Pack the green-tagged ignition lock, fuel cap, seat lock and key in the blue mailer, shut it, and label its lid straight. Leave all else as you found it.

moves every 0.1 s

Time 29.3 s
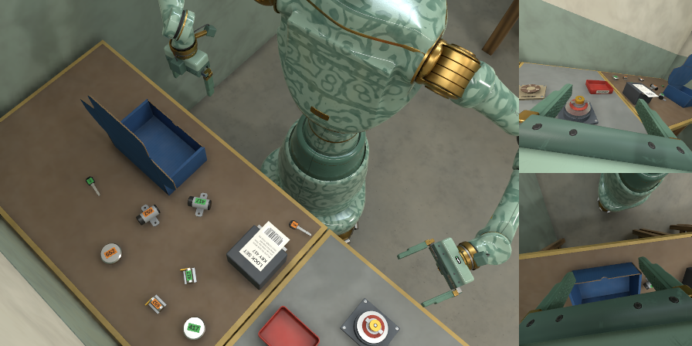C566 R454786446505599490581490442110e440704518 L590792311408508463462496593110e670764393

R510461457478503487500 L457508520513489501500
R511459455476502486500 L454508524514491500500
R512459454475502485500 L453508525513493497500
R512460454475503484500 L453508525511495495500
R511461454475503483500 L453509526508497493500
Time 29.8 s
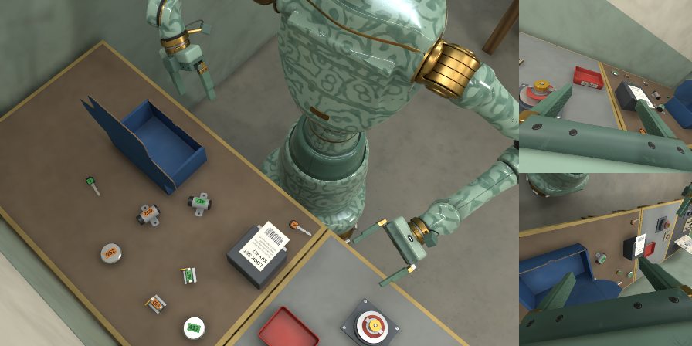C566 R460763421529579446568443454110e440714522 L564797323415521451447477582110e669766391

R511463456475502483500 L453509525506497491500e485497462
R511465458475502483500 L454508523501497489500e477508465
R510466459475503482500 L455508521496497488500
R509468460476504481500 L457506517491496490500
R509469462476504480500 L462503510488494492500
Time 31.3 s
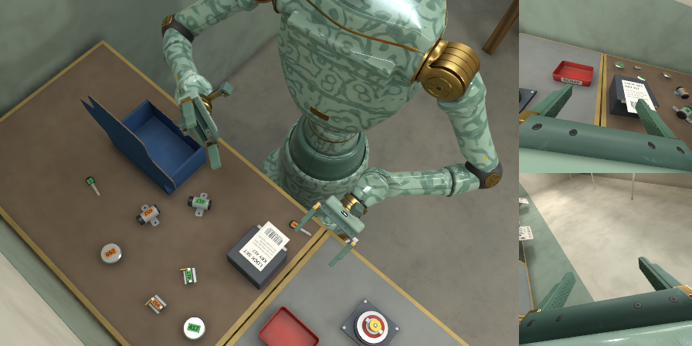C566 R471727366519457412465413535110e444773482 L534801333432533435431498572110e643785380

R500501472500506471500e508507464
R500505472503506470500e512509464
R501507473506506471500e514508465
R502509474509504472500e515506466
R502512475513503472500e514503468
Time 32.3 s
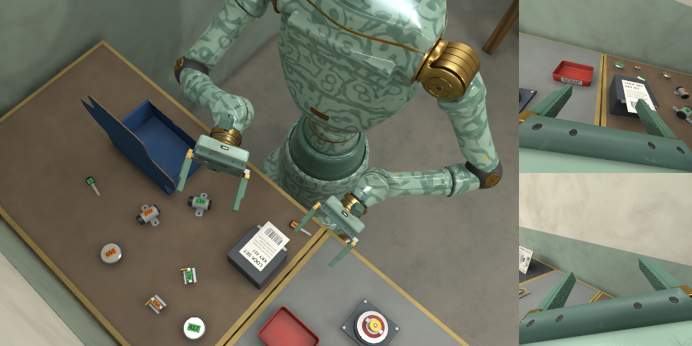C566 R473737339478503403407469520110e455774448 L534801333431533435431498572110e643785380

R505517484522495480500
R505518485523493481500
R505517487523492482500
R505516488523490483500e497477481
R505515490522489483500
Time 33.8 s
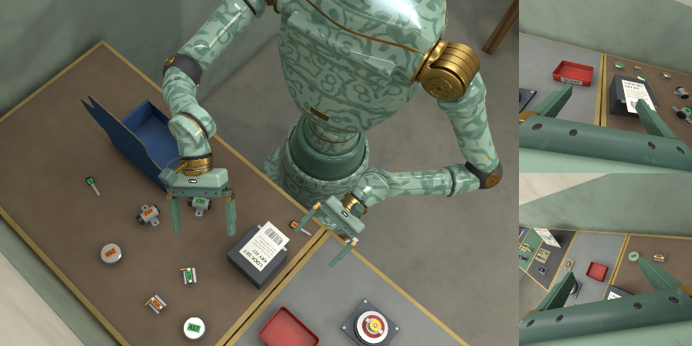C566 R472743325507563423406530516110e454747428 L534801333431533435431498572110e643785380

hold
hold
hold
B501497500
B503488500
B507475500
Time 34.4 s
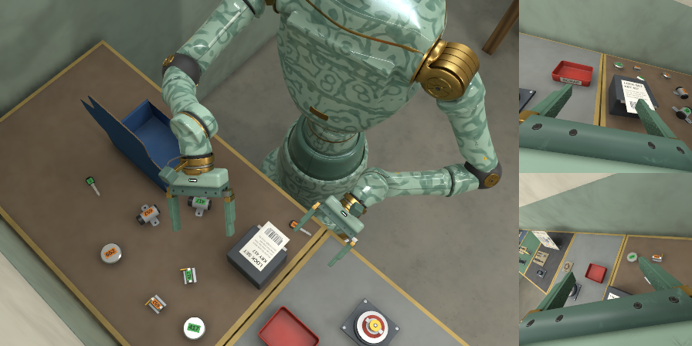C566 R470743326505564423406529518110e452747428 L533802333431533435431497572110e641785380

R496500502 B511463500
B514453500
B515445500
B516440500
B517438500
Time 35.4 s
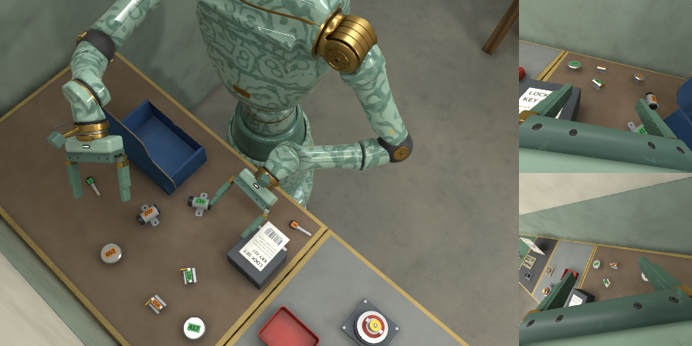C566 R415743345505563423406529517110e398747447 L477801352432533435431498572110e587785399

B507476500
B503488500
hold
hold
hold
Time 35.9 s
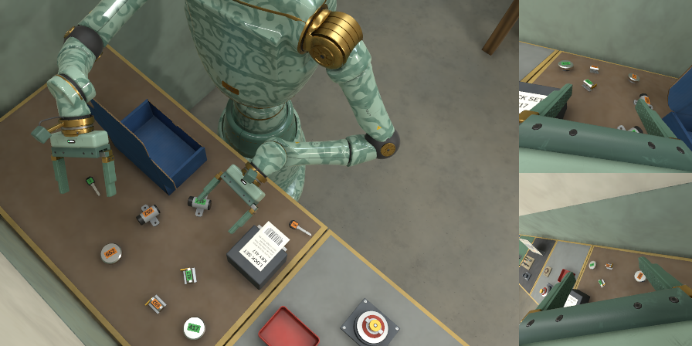C566 R409743347505563423406529517110e391747449 L472801354431533435431498572110e581785401

hold
R487494500498503500500 L495505502501506499500
R474486499495507500500 L491511505502512497489
R460481498491511501500 L486515508503518495500
R449480499487513502500 L482518512504523493467
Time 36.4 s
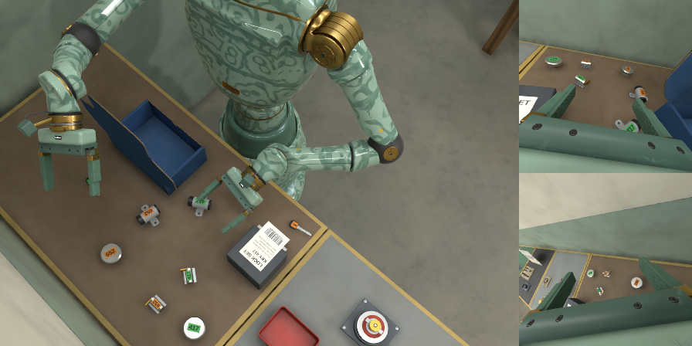C566 R402739346500560420407530522110e389746451 L469805355426536444439498579099e582781394

R443483500483514505500 L481518516505525491500
R441487502479514508500 L481518519504525490493
R444495505476512511500 L482517522503525490500
R448504508475508513485 L484515525502525490500
R454515512476504517500 L487513525501523490500
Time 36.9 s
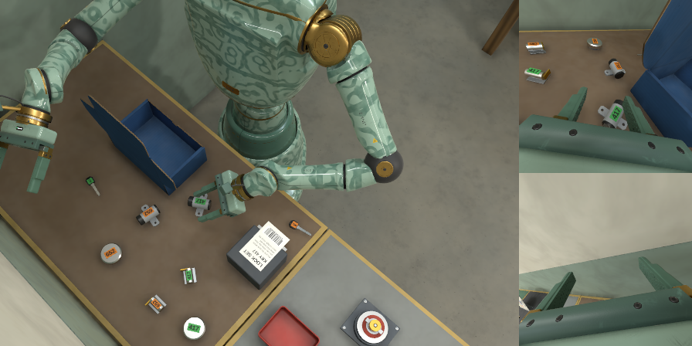C566 R370734348473523406410528533108e384756463 L458815366416553486482499598063e574766375

R460525515479500520472 L490511523500520491500
R471535517484494520500 L493507518500515493500
R480543518489490520486 L496504513500510495500
R489549520495487518500 L498502507
R496553520501485515490 L500501502500502499500
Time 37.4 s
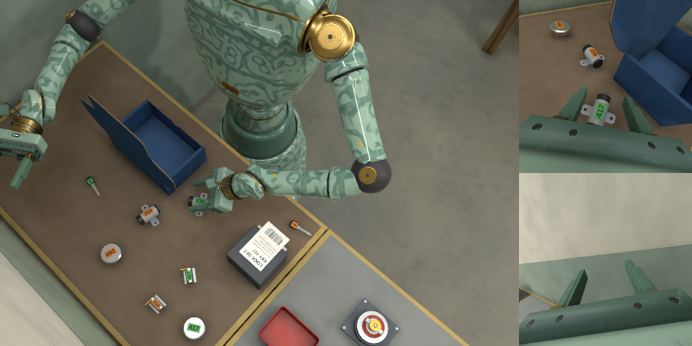C566 R355753356483490402401501517066e380765481 L454818373422562504505500600063e564756365

R501554521507483512500
R505556522512482510500 L500499501
R508557523516482507500 L500499501
R512557523519482504500
R516556523522482502500
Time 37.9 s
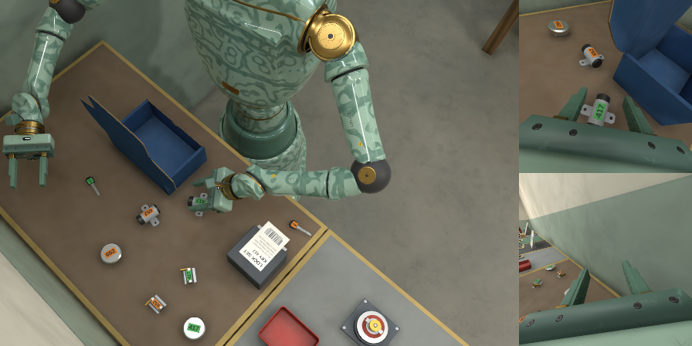C566 R358783368514511402402485484056e372753487 L455818374422562505506500600063e564756365

R518554524524482501500e494475487
R520551524525483500500e497477482
R521548524526485499500e500482478
R522546525523487500500
R523543524519489501500
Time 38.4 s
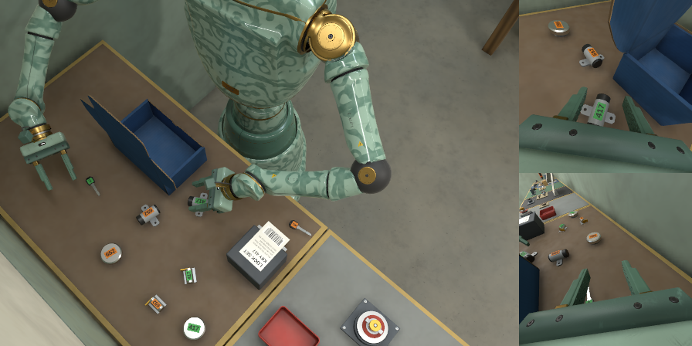C566 R367807380539547420411497455056e371744480 L455818374422562505506500600063e564756365

R523538522511491502500
R522531518504493503500
R517522514501495503500
R511513509500496502500
R505506504
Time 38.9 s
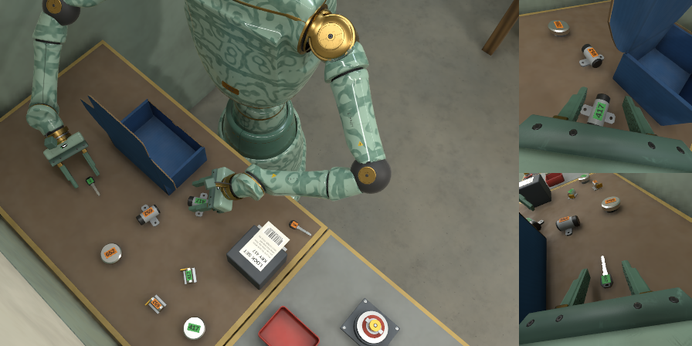C566 R377824390546559433418500443056e372748480 L455818374422562505506500600063e564756365

R502502501
hold
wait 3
R501498500
L501499501
hold
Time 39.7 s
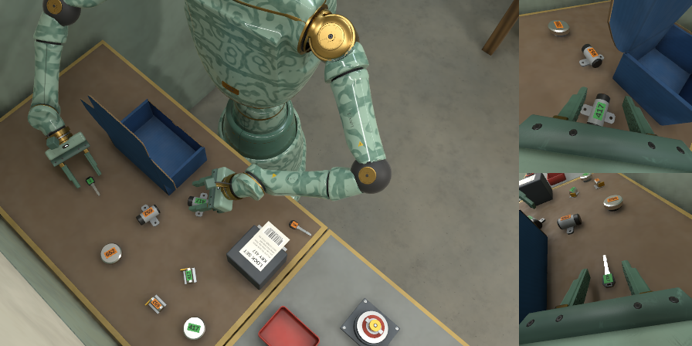C566 R378825390547559434418500442056e372748480 L455818374422562505506500600063e564756365

hold
hold
R500505501 L500507500
R499509502501500500500 L501514499
R499510502 L501518499e495506502
R500507501500500500460 L501518499e495506502
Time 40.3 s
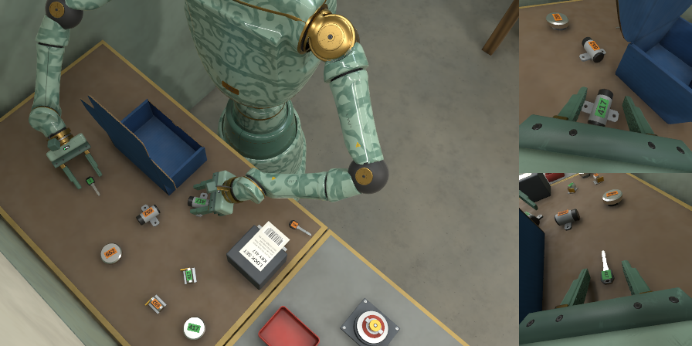C566 R377828390547559434418501442056e374750479 L455824373422562505506500600063e563757366

R500504500500500500460 L501515499499499500500e496506501
R500501500500500500460 L501511500
R500500500500500501477
L500501500
hold
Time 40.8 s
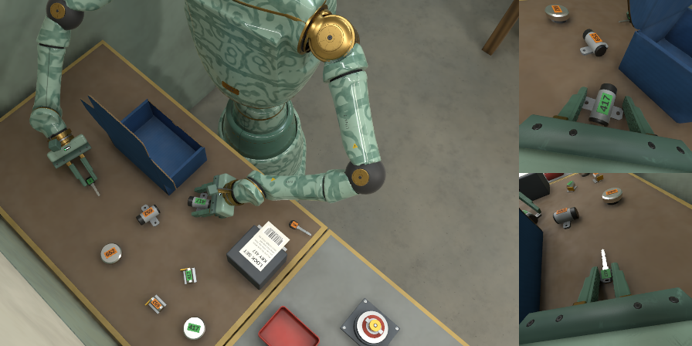C566 R377829390546559434418500442022e374751479 L455828373422562504505501600063e562760366

L500500500500500500460
L500499500500500500460
L500499501500500500460
L501500501500500500490
L500499500500500500490
L500499500500500500490
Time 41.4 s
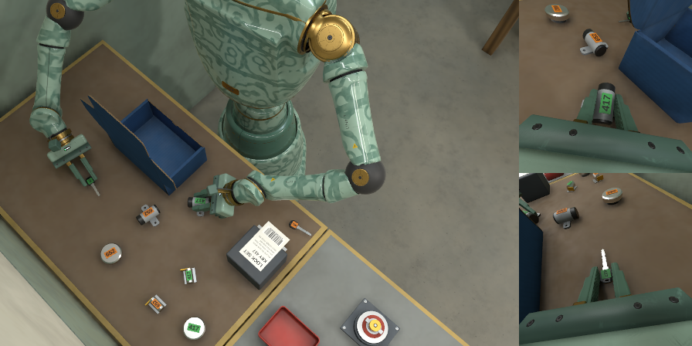C566 R377829390546559434418500442022e374751479 L455828373422562504505501600029e562759366

R500498501 L500498500
R501489501 L500489501
R501479500 L500479500
R500477500 L501477500
R500483501e495485503 L501482500
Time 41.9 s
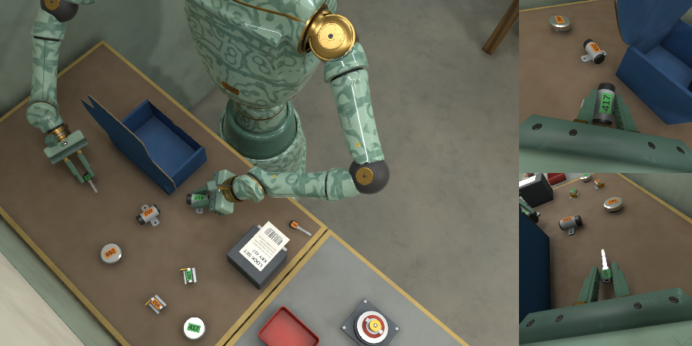C566 R377822390546560434418500443022e371746481 L455822373422562504505501600029e563756365

R500490500500500499500 L500490500
L500496500
hold
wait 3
R501500501
hold
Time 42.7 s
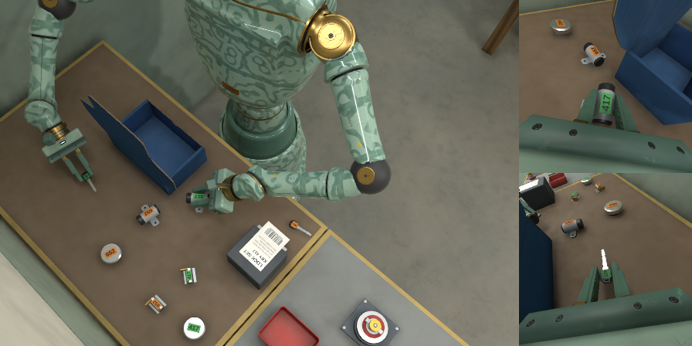C566 R377820390547559434418500442022e371744482 L455819373422562504505501600029e563754364

hold
hold
L499487504
L496475509
L490466519501501500500
L483463529501501501500
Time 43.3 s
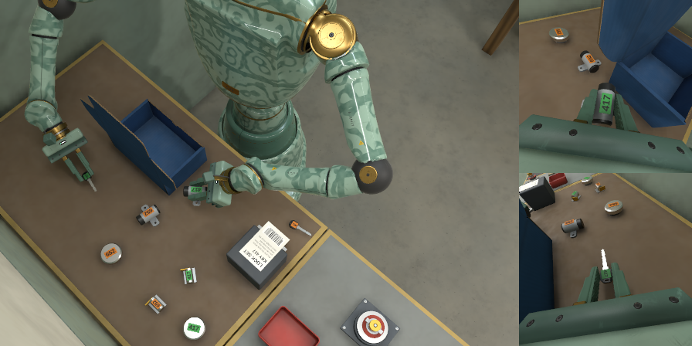C566 R377820390547559434418500443022e371744482 L453811377422562505506500600029e563752363

L476468537501501501500
L470476541501501501500
L465488541e459521503
L461498540500502499500e452524507
L459503538500502498500e446519510
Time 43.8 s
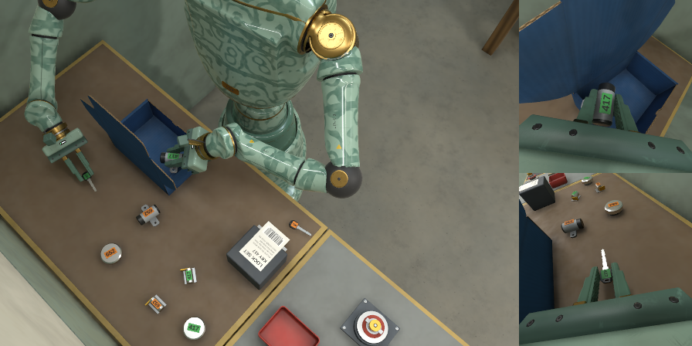C566 R377820390547559434418500443022e371744482 L436801397422562507508499600029e545759364

L458503536499503497500e443511511
L457500535498504495500e440503512
L458500533498504494500e441497514
L465509527499503495500
L474522521499503496500
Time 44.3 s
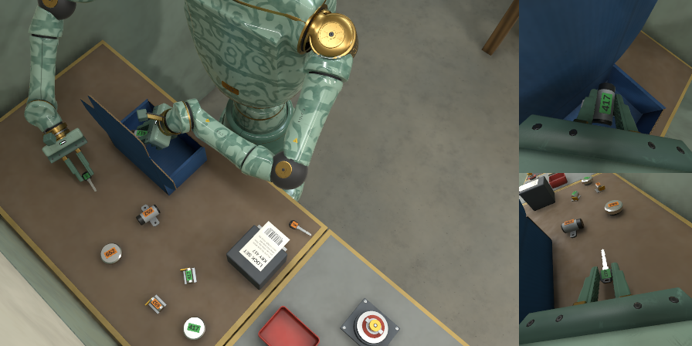C566 R377820390547559434418500443022e371744481 L414804414428569510514500599029e515761371

L486532512
L495535504
L501535500
L502534499
L502527499
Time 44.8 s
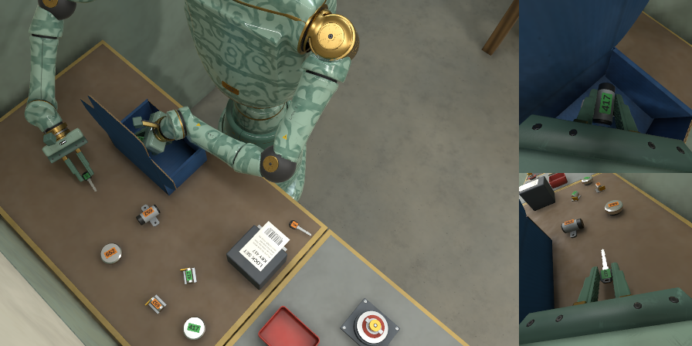C566 R377820390547559434418500443022e371744481 L410820417429570511515500599029e511769378

L501519500500500500513
L501509500
L501503500
hold
hold
hold
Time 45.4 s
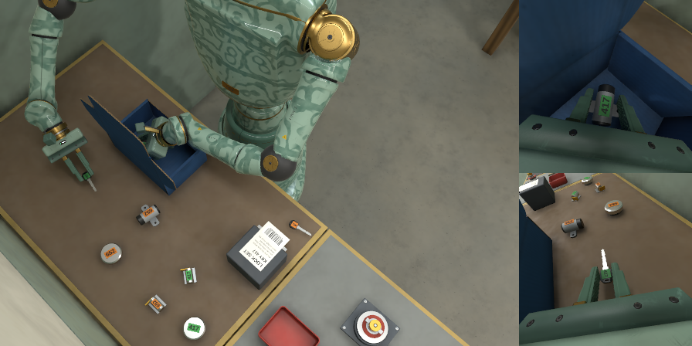C566 R377820390547559434418500443022e371744482 L410827417429570511515500599042e512771379

R500486494497505499500 L501487500
R500472487495509498500 L501473500e500490492
R502460479493509498500 L502458501e500483488
R504454472492507498500 L507452502500501501500e502480485
R506451467491505498500 L524459506499504503500e517486482
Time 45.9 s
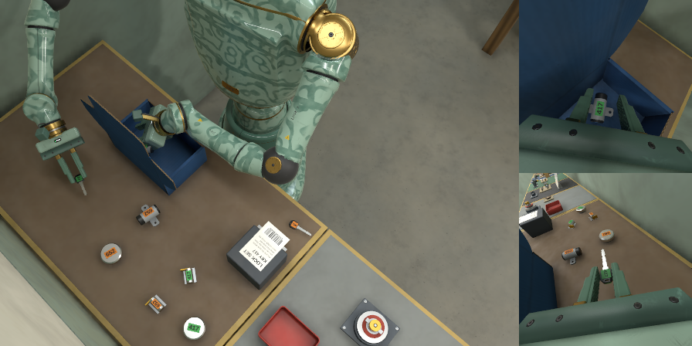C566 R378803380539550423411498454022e369739484 L413809418429569511516501599042e512765374

R509452467490503498500 L541473511500507505500
R511452467490502498500 L552484512501508507500
R513452467491502497500 L556491510501508508503
R515453468491502496500 L557496506501506508500
R518454469491502496500 L557498500501505507512
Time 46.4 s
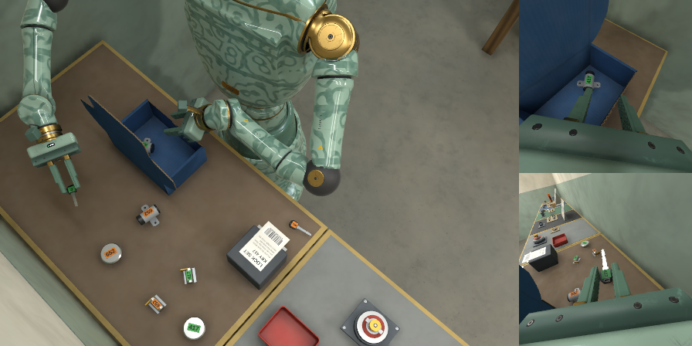C566 R384781364538536415410495457022e370734478 L437803422423561520527503596045e537765367

R520454470491502495500 L556500491501503507500
R524454472492501494500 L553501482502500507510
R529457475493502494500 L545503470502496505500
R532458478493502493500 L536504459502493504509
R537460482494503492500 L524505449503489503500
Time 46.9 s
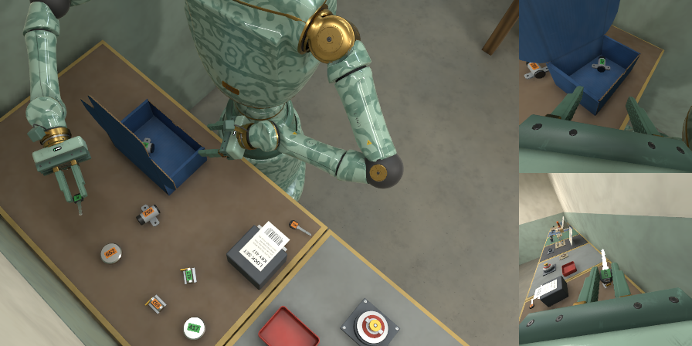C566 R399755349538518409408500461022e373731470 L464804407416551518522502598075e572758369

R541463485495503491500 L514505444503487501506
R545466490496504490500 L506505441502486500500
R547471495497505490500 L499504440502485499506
R548475501499506491500e507506488 L495504440502484499500
R550480506501506491500e508508488 L493503440502483498503
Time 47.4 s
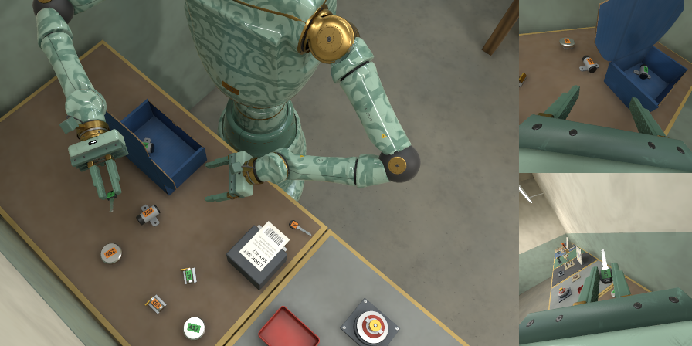C566 R424740345532508406406515469022e376731464 L465806376414551497495498600090e580752370

R551487513503507491500e508507488 L491503440502483498500
R549492518504508492500e510507486 L489504440502483498500
R546500525508509494500e510506486 L488505440502483498500e484508495
R540509532511511495500e511504485 L488504441502483498500e481508495
R530518539514512498500e509502488 L488505442502483498500e478507494
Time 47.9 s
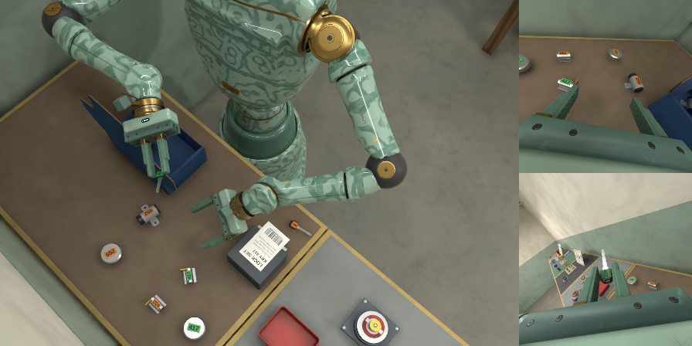C566 R448740358518518403405530488022e381735457 L460808344420554474466494594090e572754367

R519526544516512500500 L488505441501483498500e474506493
R507533546519511502500 L487505441501482498500e471507493
R497537546520511503500 L488506442501482498500
R490539545520510504500 L488507442502482498500
R485540544519509504500 L490508443501482498500
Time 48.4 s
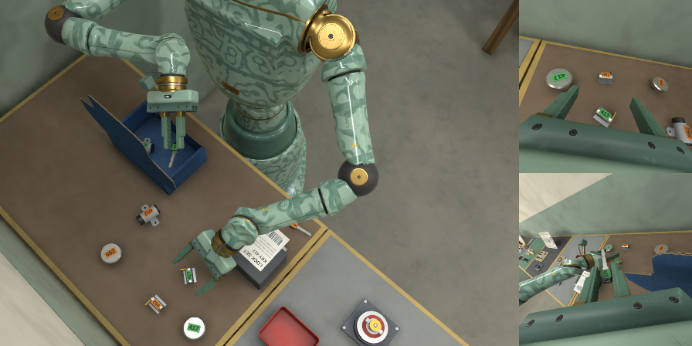C566 R450758382499549413405525515022e383736455 L454811313433558453438492578090e557756364

R481541543519508504500 L492509443500481498500
R479541542519508504500 L495511444500481497500
R478542540519507504500 L501513449499482496500
R477542539518506504500 L507516458498485496500
R476542539517505504500 L512515473497489496500
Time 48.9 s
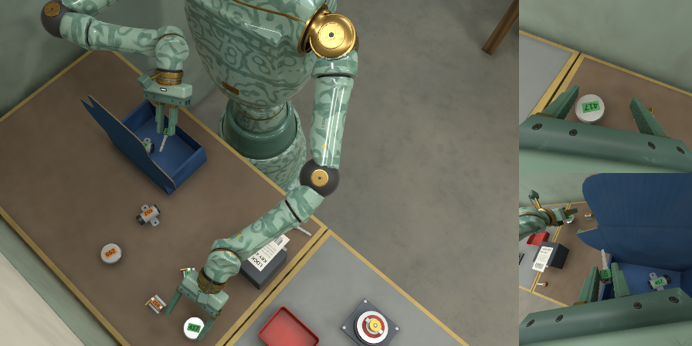C566 R439779404486573434406511532022e378738462 L455818286453560435417496556090e535759364

R476542538517504503500 L514512487497493496500
R476543536516503502500 L510507496
R478543533514502502500 L504503499499499499500
R482541527511502501500
R486539520508502499500
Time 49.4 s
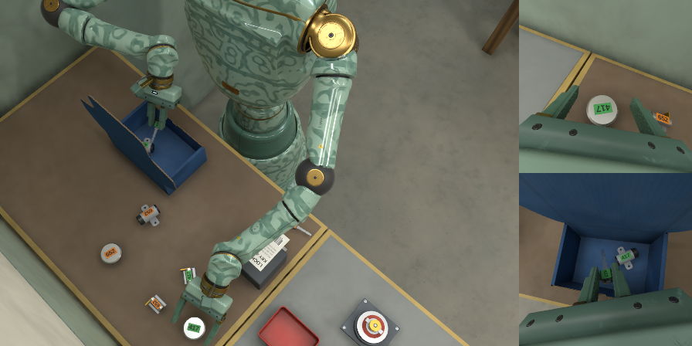C566 R428802420481587454407500538022e373745475 L458820284458559432415500553090e533761365

R492537512504501499500
R496536506502500500500
R499534502
R501532500
R501526500
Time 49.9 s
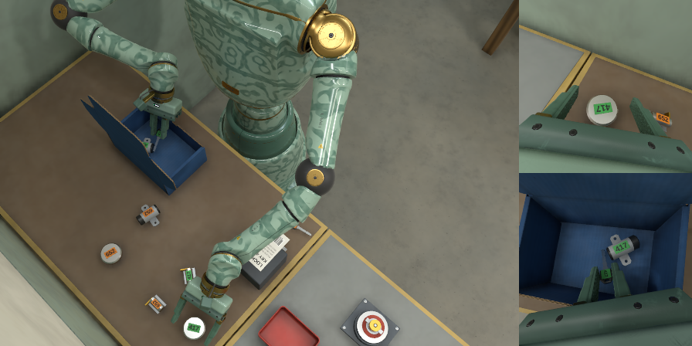C566 R426820423481588457408499538022e375755481 L458820284458560432415500553090e533761365

R501518500500500499513
R501509500
hold
hold
R500499501
hold
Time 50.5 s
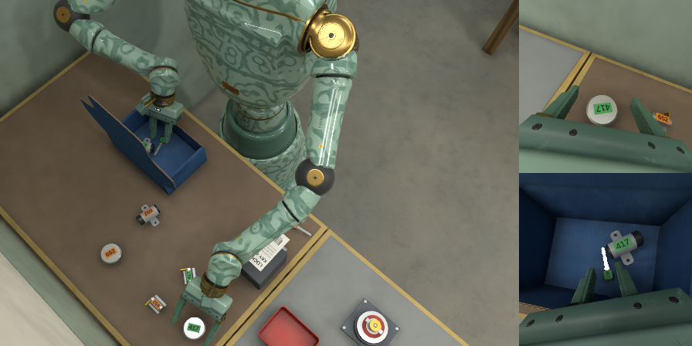C566 R426824423482588457408500538035e375757482 L458820284458560432415500553090e533761365

hold
hold
R500488500 L500508501
R500476500 L499517501
R500464500 L499520501499499500500
R498458498499501501500 L499515500499499501460
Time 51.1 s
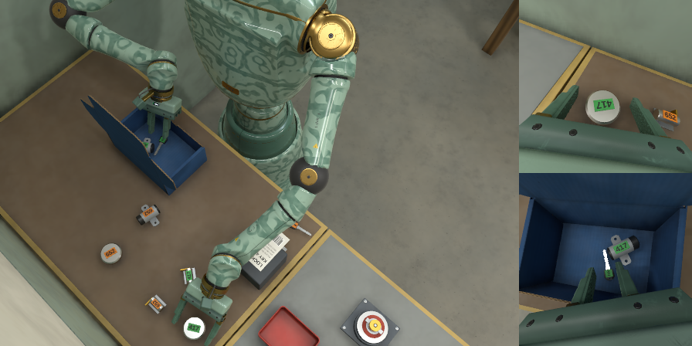C566 R426815423482588457408500538035e374753481 L458826284458559431415500552090e529763367

R493466488497505502500 L500508501500500501460
R487479478495509503500 L500502501500500500460
R478489479491509506500 L500500500500500500490
R471492487488507510500 L500500500500500500490
R467489496488505511500 L501500500500500500490
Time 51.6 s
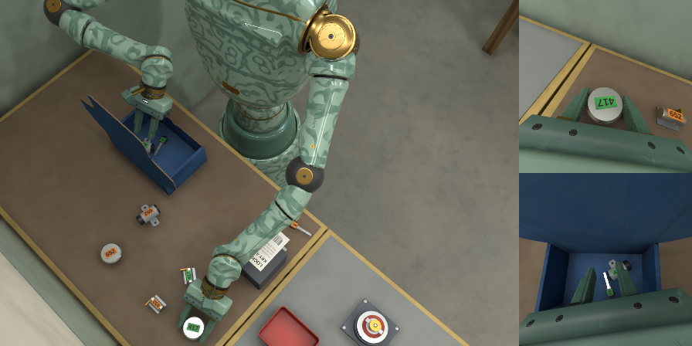C566 R417804415469580449413497549035e373749480 L457828285458559431415500552057e527764369

R467486501490503511500 L500498501
R474489502493502508500 L501489501
R482494500495502506500 L500479500
R492497500 L500477500500500500500
L500482500
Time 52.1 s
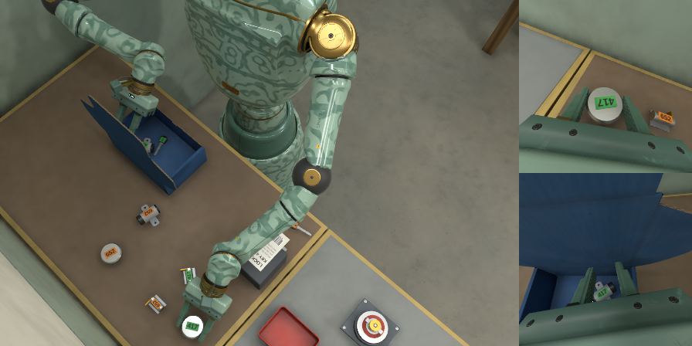C566 R405799415457569442416492553035e370747487 L457822285458559431415500552057e532762366

L500489500
hold
hold
L501499500
L501497502
L499489508501501500500
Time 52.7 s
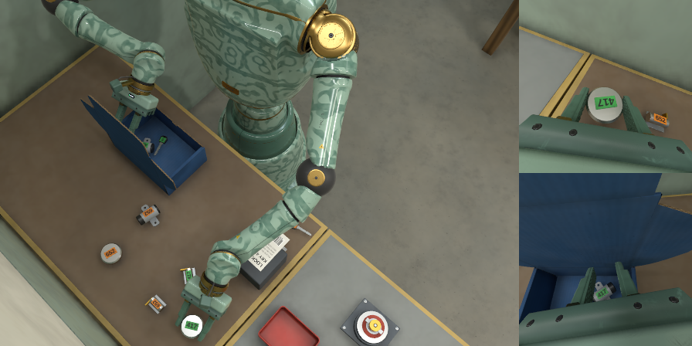C566 R405799415457569442416492553035e370747487 L457819285458559431415500552057e533761365

L497479517502503501500
L495474531504506502500
L495475545505508502500
L495478554505510502500
L497482557505511501500
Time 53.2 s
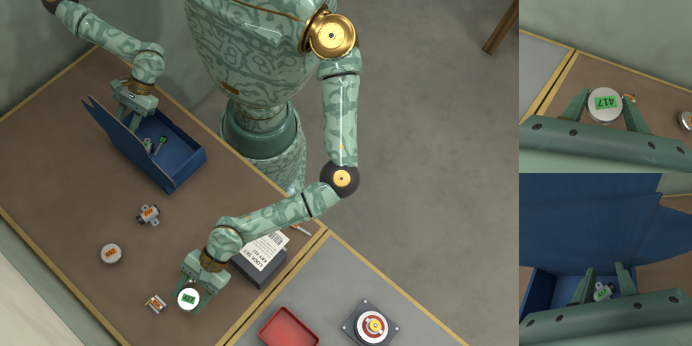C566 R405799415457569442416492553035e370747487 L455808302449562440421494561057e548757363

L500485559504512500500
R500499500 L504488559502513500500
L508490558500514500500
L511491558498515499500
L514494558497516498500
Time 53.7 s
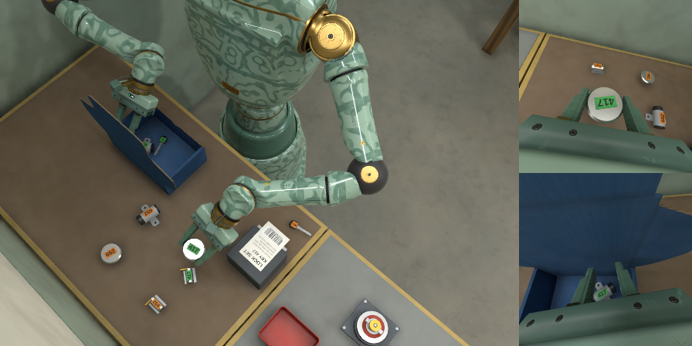C566 R405799415457569442416492553035e370747487 L458802332438563454437494577057e563754364

L515495558496517498500
L514497558495518498500
L511497559495519497500
L503498560496520494500
L494498560498520492500
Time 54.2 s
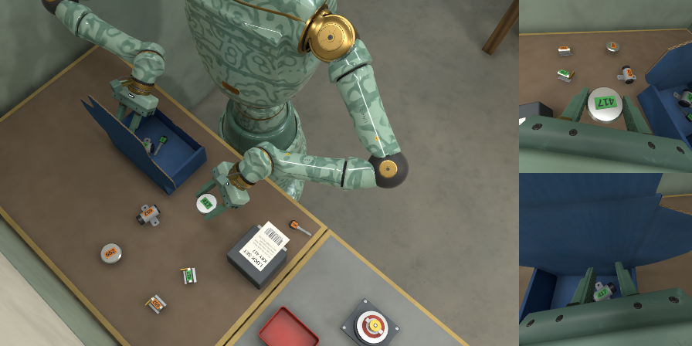C566 R406799415457569442416492553035e370747487 L463800363429564470465504593057e572752367

L483499557501519489500
L475499554502518487500
L467500550503517486500
L464501545504515485500
L461504541504513484500
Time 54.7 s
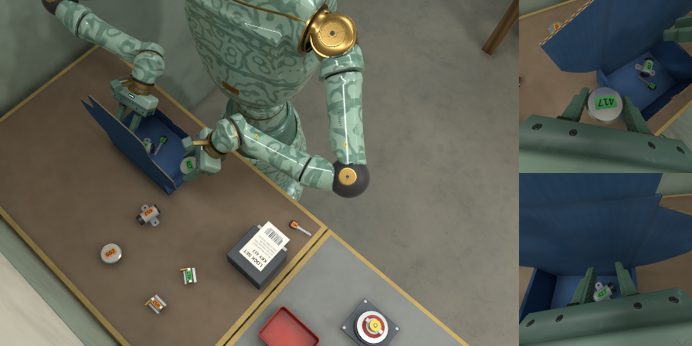C566 R405799415457569442416492553035e370747487 L449800389440580494496504600057e546751361

L461508537503511484500
L465516531502509486500
L473524523501507489500e453508515
L485530513500504494500
L494534505
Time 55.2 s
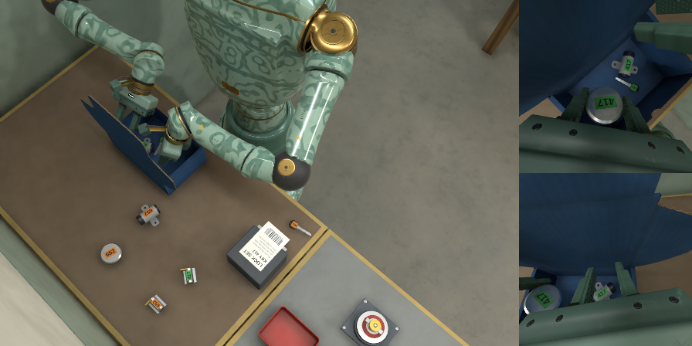C566 R405799415457569442416492553035e370747487 L433811404460592504512500599057e517752366

L499535501500500500500
L501533500
L501526500
L501518500500500501513
L501509500
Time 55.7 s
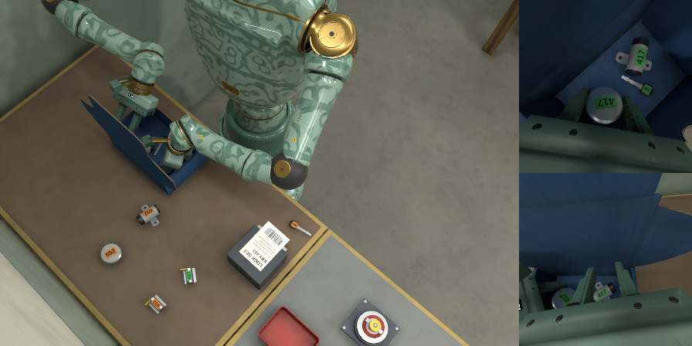C566 R405799415457569442416492553035e370747487 L432825404461592504512500599060e517761370

L502504500
hold
hold
hold
L501491500
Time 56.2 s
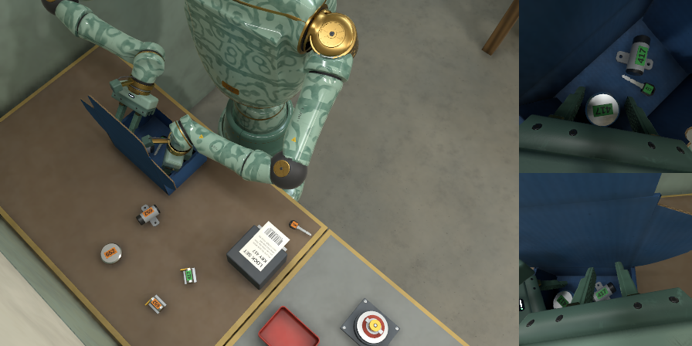C566 R405799415457569442416492553035e370747487 L433826404462592504512501599070e517761370

L501477500
L501461500
L503454498501498502500
L513458487500492506500
L524469475500485512500
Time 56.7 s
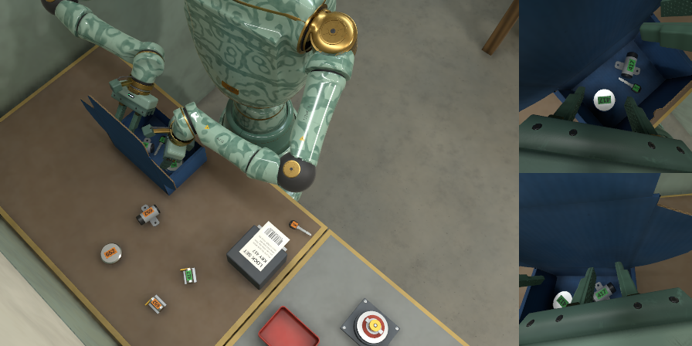C566 R405799415457569442416492553035e370747487 L436806400455589501504501600070e521751364

L532483466499481515500
L534494461498478516494
L532501457497476516500
L530506454496475515488
L528509451496474513500
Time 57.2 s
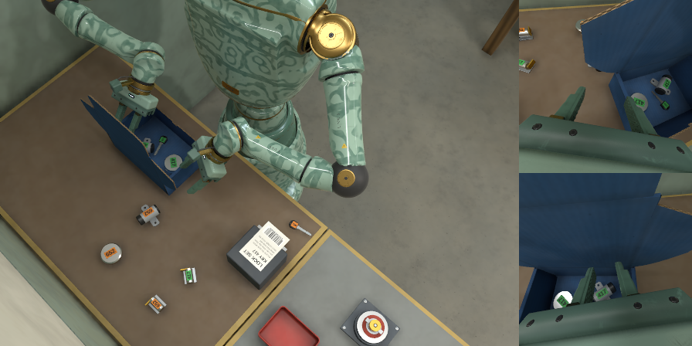C566 R405799415457569442416492553035e370747487 L453805378437573474463501593058e551757363

L524511448496474511484
L518513445496473508500
L512515444498472506500
L505516445500472503500
L500516445501471501500
